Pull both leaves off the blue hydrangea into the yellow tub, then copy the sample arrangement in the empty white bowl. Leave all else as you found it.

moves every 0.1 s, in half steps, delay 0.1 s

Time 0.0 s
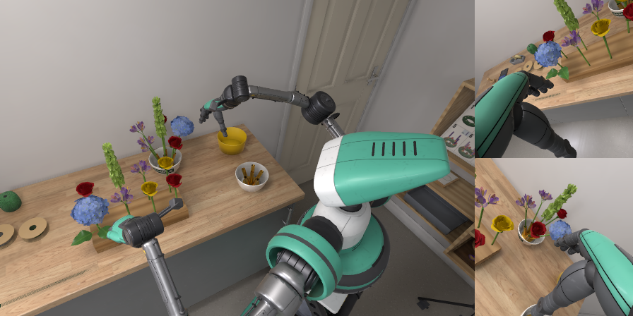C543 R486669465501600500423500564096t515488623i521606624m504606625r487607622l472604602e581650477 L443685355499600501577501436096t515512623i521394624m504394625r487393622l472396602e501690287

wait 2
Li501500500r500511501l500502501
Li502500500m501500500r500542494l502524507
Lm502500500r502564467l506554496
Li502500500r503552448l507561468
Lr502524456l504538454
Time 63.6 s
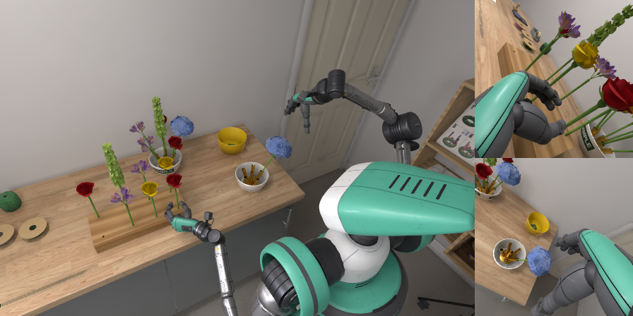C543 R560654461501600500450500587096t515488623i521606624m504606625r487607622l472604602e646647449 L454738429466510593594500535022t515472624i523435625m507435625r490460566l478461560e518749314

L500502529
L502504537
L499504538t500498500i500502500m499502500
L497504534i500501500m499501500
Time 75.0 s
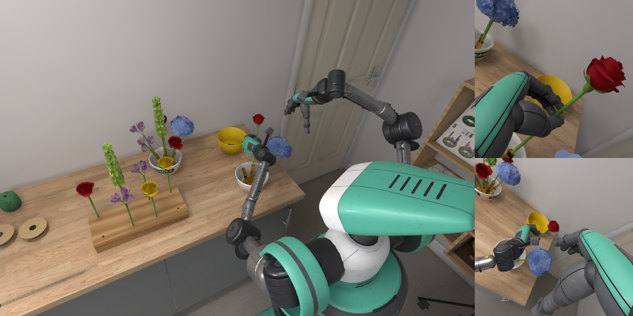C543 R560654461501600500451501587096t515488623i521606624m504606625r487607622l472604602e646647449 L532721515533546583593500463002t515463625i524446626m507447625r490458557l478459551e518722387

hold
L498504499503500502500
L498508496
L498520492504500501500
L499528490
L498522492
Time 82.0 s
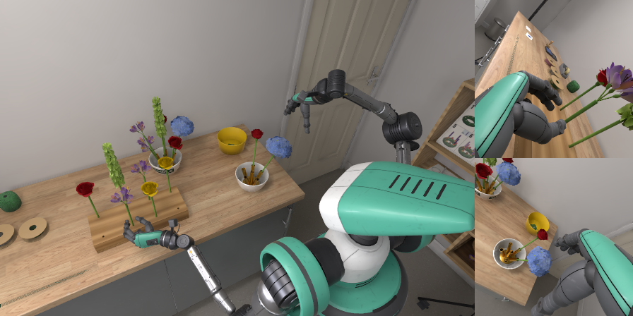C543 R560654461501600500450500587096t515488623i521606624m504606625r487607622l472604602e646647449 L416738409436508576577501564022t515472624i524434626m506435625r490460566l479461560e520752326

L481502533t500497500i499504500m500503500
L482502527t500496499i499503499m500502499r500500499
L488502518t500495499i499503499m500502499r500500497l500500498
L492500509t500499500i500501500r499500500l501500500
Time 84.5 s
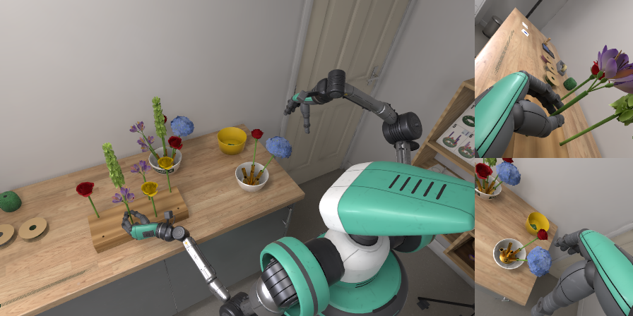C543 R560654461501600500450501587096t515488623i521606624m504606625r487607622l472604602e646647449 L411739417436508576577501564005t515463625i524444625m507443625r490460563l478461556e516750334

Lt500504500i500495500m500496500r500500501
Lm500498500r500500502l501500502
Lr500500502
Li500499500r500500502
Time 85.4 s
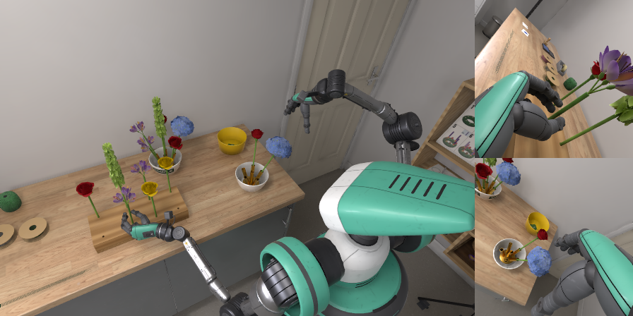C543 R560654461501600500450501587096t515488623i521606624m504606625r487607622l472604602e646647449 L411739416436508576577501564013t515467625i524439626m507439625r490460566l479461559e517750334

Lt500494500i500506500m500505500
Lt500499500i500506500m499500500
Lt500497499i499502499m499501499
Lt500493497i499502498m499502498r500500498l500500498
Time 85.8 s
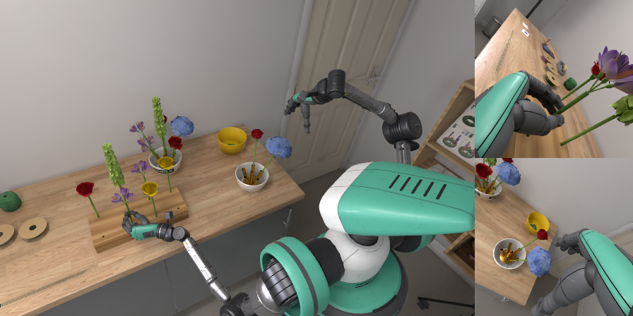C543 R560654461501600500451500587096t515488623i521606624m504606625r487607622l472604602e646647449 L411739416436508576577501564004t515463625i525444626m507443626r490460566l479461560e517750334

Lr500500497
Lt500493498i499503499m500503499l501500497
Lr500500497
hold
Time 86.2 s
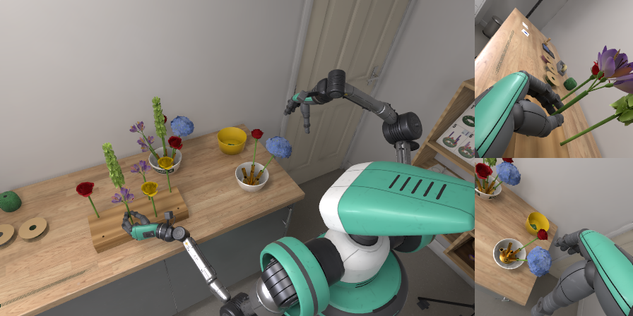C543 R560654461501600500451500587096t515488623i521606624m504606625r487607622l472604602e646647449 L411739416436508576577501564003t515462624i524444625m506443625r490460563l479461558e517750334

L500496500t501492498i499505499m500505499r500499498l500499498
L500480500t501491497r500499498e491496496
L500460500t501490497i499505498m500505498r500499497l500499498e486494496
L501446498i499505498l500499498e484494499
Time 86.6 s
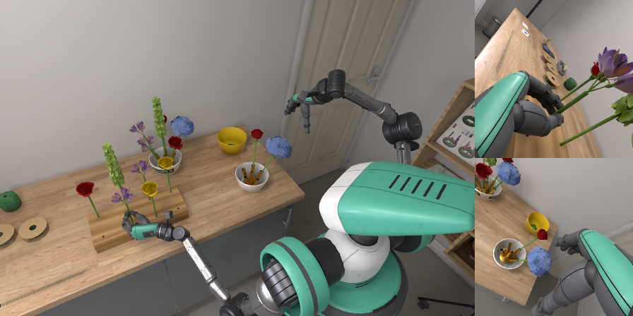C543 R560654461501600500450500587096t515488623i521606624m504606625r487607622l472604602e646647449 L411737416436508576577501564003t515462625i524445626m506444626r490459561l479460555e516750334

L501444498r500499497l500499498e484494502
L500450500l500499498
L500460500
L500478500
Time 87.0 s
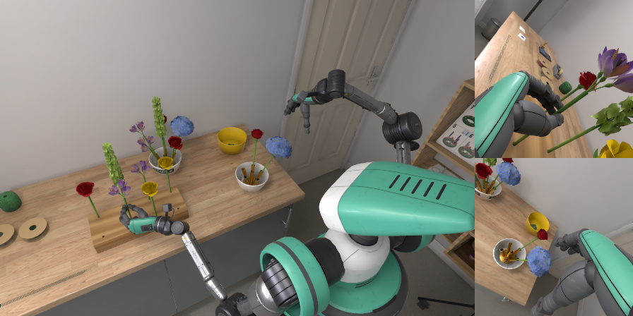C543 R560654461501600500451501587096t515488623i521606624m504606625r487607622l472604602e646647449 L411726416436508576576501565002t515462625i524445626m506444625r490458558l478459553e513749334

L498490499
hold
hold
L518490488499504497500
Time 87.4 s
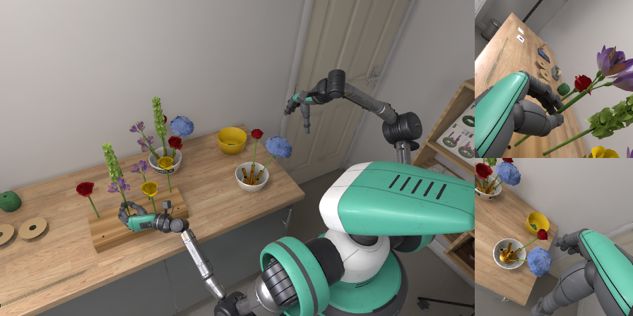C543 R560654461501600500450501587096t515488623i521606624m504606625r487607622l472604602e646647449 L411724416436508576576501564002t515461625i524445626m506444625r490458557l478459552e512749334

L537482477497508493500
L560476471496514492500e511502437
L576474476496520492500e510500427
L590476488494526491500e511496430
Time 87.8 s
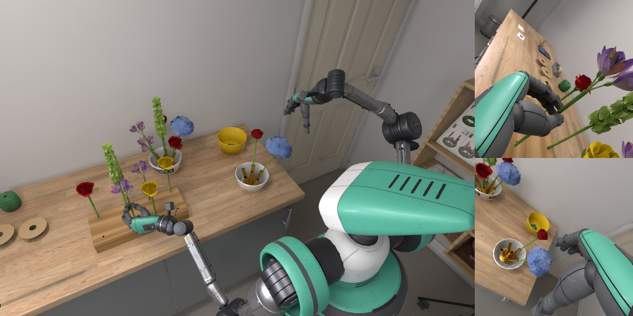C543 R560654461501600500450501587096t515488623i521606624m504606625r487607622l472604602e646647449 L418721413440511579580499560002t515461625i524445626m506444625r490458557l478459552e514749327

L599480506493530488500e509496443
L601482529495530489500e504494464
L597486545495528489500e498498489
L592490561495524489500e494500513
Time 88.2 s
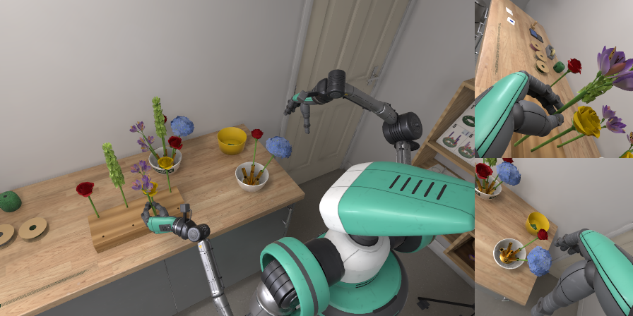C543 R560654460501600500451501587096t515488623i521606624m504606625r487607622l472604602e646647449 L439717413457518589590495544002t515461625i524445626m506444625r490458557l478459552e516749316

L586494569495522489500e492504533
L580492578497520491500e494506552
L575496582497516491500e496506564
L571496588498514492500e499504574
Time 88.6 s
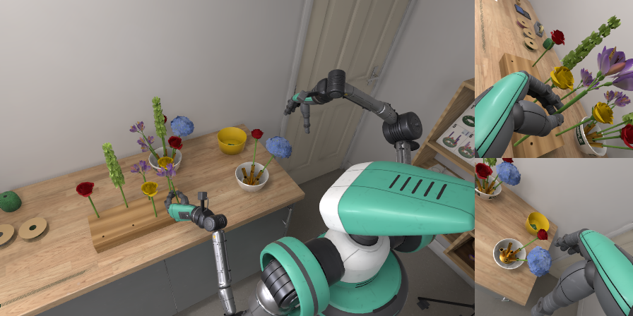C543 R560654461501600500451500587096t515488623i521606624m504606625r487607622l472604602e646647449 L458716427473524593595489530002t515461625i524445626m506444625r490458557l478459552e515749322

L567496590497512493500e504500580
L566496592497510493500e509498583
L563496593497510493500e514494587
L562496594498508492500e501484582
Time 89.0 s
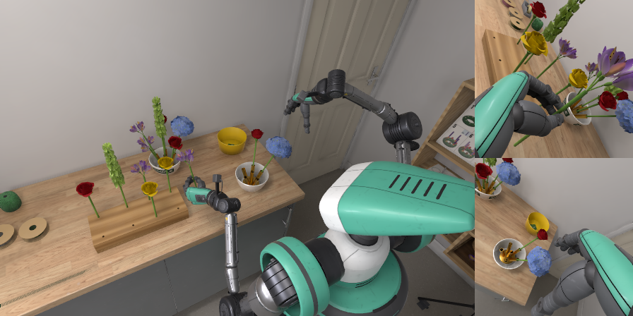C543 R560654461501600500451500587096t515488623i521606624m504606625r487607622l472604602e646647449 L472715446482527595596485523002t515461625i524445626m506444625r490458557l478459552e516750338

L562496594497506493500e487474578
L561496596497506493500e473462576
L561498596497506493500e466452576
L561496596497504493500e465444578
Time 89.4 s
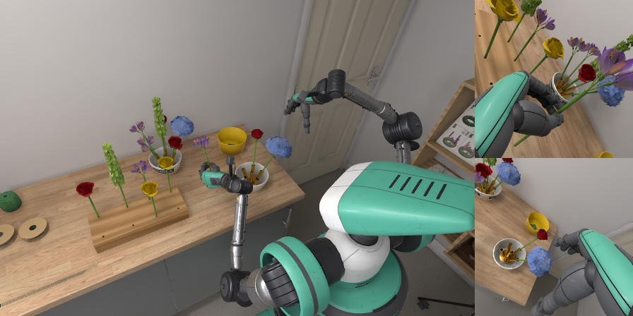C543 R560654461501600500451500587096t515488623i521606624m504606625r487607622l472604602e646647449 L485715466487530595596481519002t515461625i524445626m506444625r490458557l478459552e514745355

L560498593497502493500e478440579
L559502592497502493500e507448579
L558504589497502493500e534458575
L556508578496502492500e543466565
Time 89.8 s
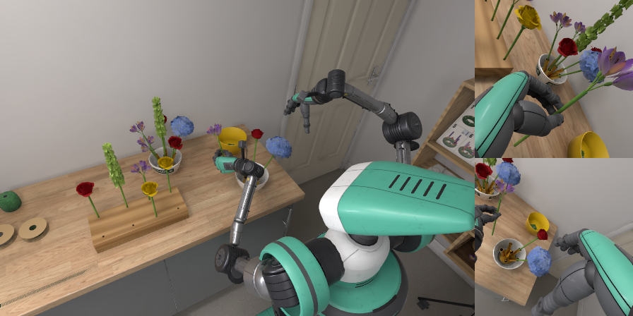C543 R560654461501600500451500587096t515488623i521606624m504606625r487607622l472604602e646647449 L496715486490532594596477518002t515461625i524445626m506444625r490458557l478459552e510733372

L552510563497502493500e542472552
L539516543499502494500e532482531
L527518525499502494500
L515512510
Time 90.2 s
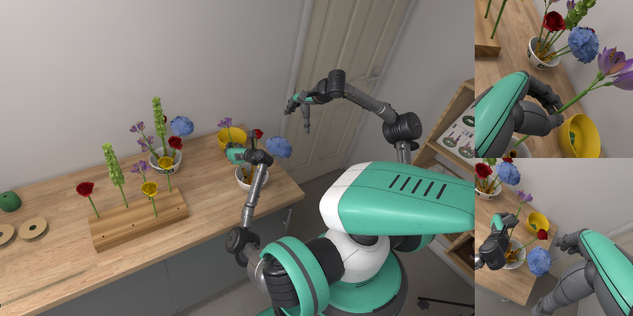C543 R560654461501600500451501587096t515488623i521606624m504606625r487607622l472604602e646647449 L507718500492534594595473518002t515461625i524445626m506444625r490458557l478459552e518727383

hold
hold
hold
L500510500
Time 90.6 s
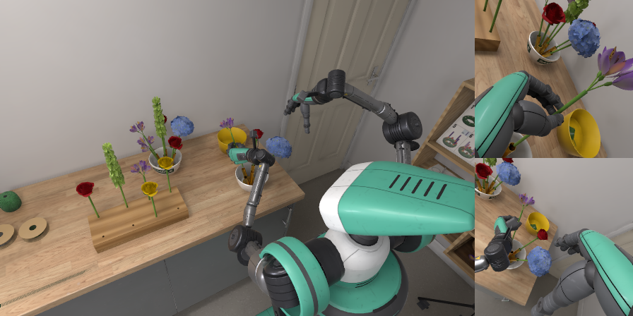C543 R560654461501600500450500587096t515488623i521606624m504606625r487607622l472604602e646647449 L508719501493534594594472517002t515461625i524445626m506444625r490458557l478459552e520727384

L501522498
L507532497i499504499m499506498r499499499
L509532497
L508520496
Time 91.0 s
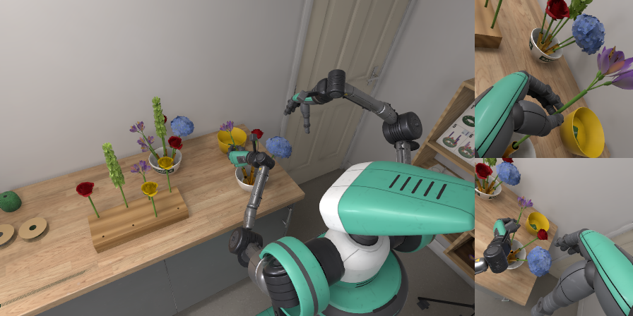C543 R560654461501600500451501587096t515488623i521606624m504606625r487607622l472604602e646647449 L509724501493535594594472517002t515461625i524444626m506445625r490458557l478459552e520728383

hold
hold
L500500500
L500502500
L504514498
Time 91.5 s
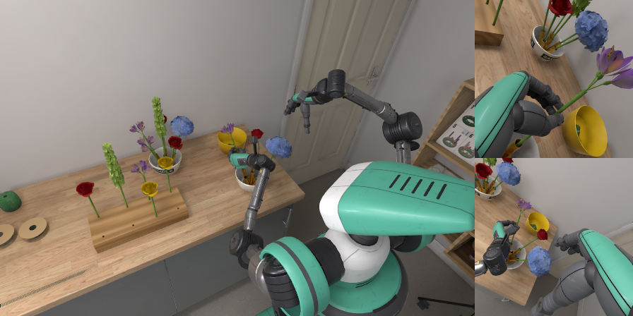C543 R560654461501600500451500587096t515488623i521606624m504606625r487607622l472604602e646647449 L510726500493534594594472517002t515461625i524445626m506445626r490457557l478459552e521730382

L511528495
L514538493
L514540493
L513538494e502512489
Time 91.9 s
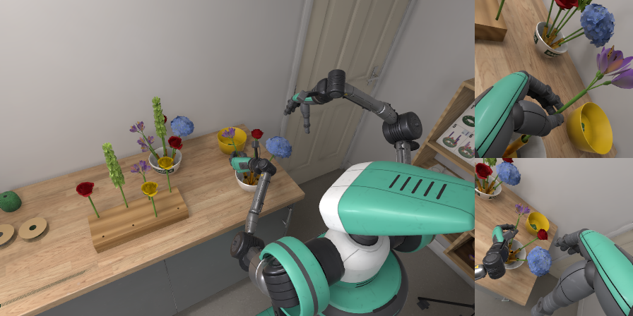C543 R560654461501600500450501587096t515488623i521606624m504606625r487607622l472604602e646647449 L512732499493534594594472517002t515461625i524445626m506445626r490457557l478459552e522732380

L511532495t501493498i500503499m500504498e498508492
L505518496t500498499i500501499m500501499
Lt500501500i500499500m500499500
Lt500501500i500498500m500499500
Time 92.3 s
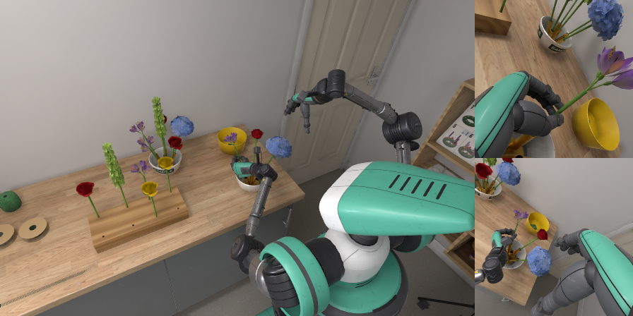C543 R560654461501600500451501587096t515488623i521606624m504606625r487607622l472604602e646647449 L514738499493534594594472517003t515462625i524444626m506444626r490457557l478459552e522733379

Lt500502500i500498500m500498500
Lt500502500i500497500m500497500
Lt500505500i499495500m500495500r500501501l500501501
Li500496500r500502504l500501504
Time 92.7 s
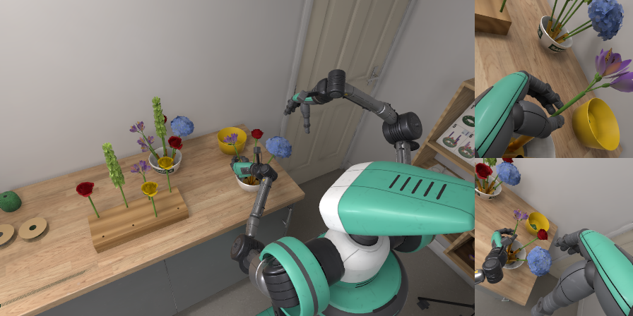C543 R560654461501600500450500587096t515488623i521606624m504606625r487607622l472604602e646647449 L514738499493535594594472517008t515464625i524441626m506442626r490457557l478459552e522734378

Lr500501504
hold
L501498496t500501500i500499500m501499500r500502503l500500502
L500492478t500504500i500497500m501496500r500502504
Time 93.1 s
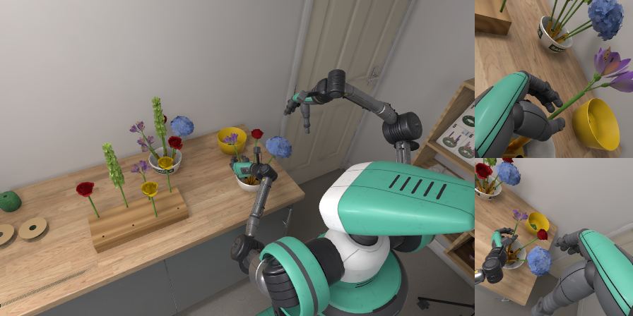C543 R560654461501600500450501587096t515488623i521606624m504606625r487607622l472604602e646647449 L514738499493535594594472517015t515468625i524438626m506438626r490459561l478460556e522734379

L500484457l500500502
L496480442
L487480436501498503500r500499501l501500501
L469482427501496503500r500499501e467522449
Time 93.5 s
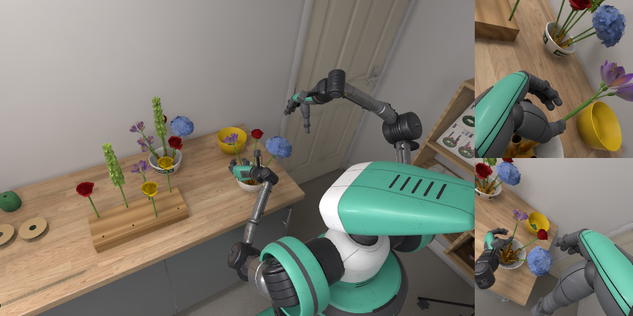C543 R560654461501600500450501587096t515488623i521606624m504606625r487607622l472604602e646647449 L514735489493535594594472517022t515472625i524435626m507434626r490461565l478460558e520737373

L453484418500494500500r500499501e459520439
L438486413l500501501e453518430
L429488412498496499500r500500501e451514422
L423490410500496500500e451508419
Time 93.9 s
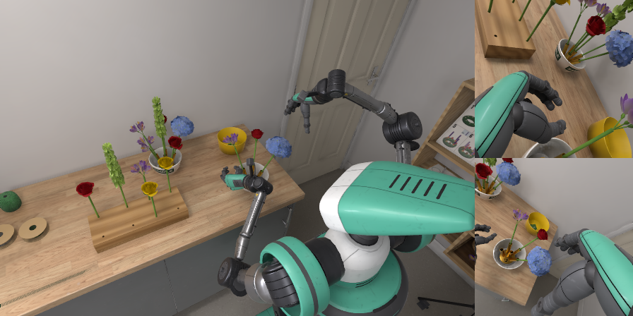C543 R560654461501600500450501587096t515488623i521606624m504606625r487607622l472604602e646647449 L504732473491535593594472520022t515472625i524435626m507434626r490460566l478460559e512742361

L422490415502496501500e451502415
L418494417502496501500l501500501e453496411
L416496420502496501500e457488409
L414498423502496504500e458482407
